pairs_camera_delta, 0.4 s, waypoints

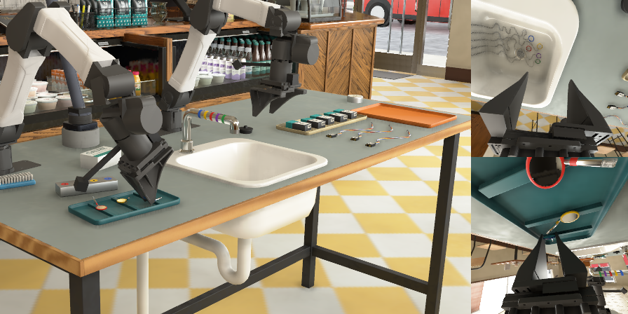R -181 83 1427, 45 72 52, -58 -21 78, 22. L 75 -125 1878, -8 96 26, 61 -16 78, 75. Camera 1316, 3 -96 -27

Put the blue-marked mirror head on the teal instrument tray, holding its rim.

R: position x=-1 y=+2 z=+1 grip=+8 | L: position x=+0 y=+0 z=+0
